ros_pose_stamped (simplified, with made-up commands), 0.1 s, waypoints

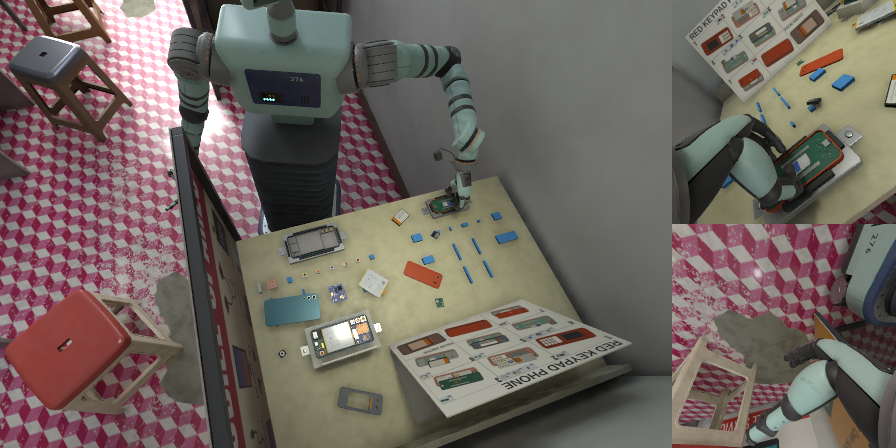R 185 -491 469, 81 -51 -27, 3 50 -87, 81, tips 13 -10 103, 18 89 104, 3 90 105. L 269 517 853, 6 -12 -99, -94 -35 -1, 9, tips 14 -24 90, 15 -55 92, 6 -36 62. Base. Camera 789 121 1759, -42 4 -91, -3 100 6
right_pose: {position: {x: 0.1847, y: -0.4914, z: 0.4686}, orientation: {x: -0.219, y: 0.766, z: -0.451, w: 0.403}}
right_gripper: {position: 0.0806}
right_thumb: {thumb_x: 0.0126, thumb_y: -0.0103, thumb_z: 0.1033}
right_index: {index_x: 0.0178, index_y: 0.0890, index_z: 0.1043}
right_middle: {middle_x: 0.0034, middle_y: 0.0896, middle_z: 0.1053}
left_pose: {position: {x: 0.2694, y: 0.5167, z: 0.8529}, orientation: {x: 0.819, y: -0.569, z: 0.057, w: 0.033}}
left_gripper: {position: 0.0088}
left_thumb: {thumb_x: 0.0140, thumb_y: -0.0239, thumb_z: 0.0900}
left_index: {index_x: 0.0147, index_y: -0.0547, index_z: 0.0917}
left_middle: {middle_x: 0.0056, middle_y: -0.0360, middle_z: 0.0617}
base: {forward: 0.0000, left: 0.0000, turn_left: 0.000}

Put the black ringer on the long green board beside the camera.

right_pose: {position: {x: 0.1851, y: -0.4919, z: 0.4685}, orientation: {x: -0.222, y: 0.766, z: -0.452, w: 0.401}}
left_pose: {position: {x: 0.2708, y: 0.5090, z: 0.8738}, orientation: {x: 0.819, y: -0.569, z: 0.057, w: 0.033}}
left_gripper: {position: 0.0083}
left_thumb: {thumb_x: 0.0141, thumb_y: -0.0239, thumb_z: 0.0900}
left_index: {index_x: 0.0148, index_y: -0.0551, index_z: 0.0917}
left_middle: {middle_x: 0.0056, middle_y: -0.0360, middle_z: 0.0619}
base: {forward: 0.0002, left: 0.0010, turn_left: -0.001}
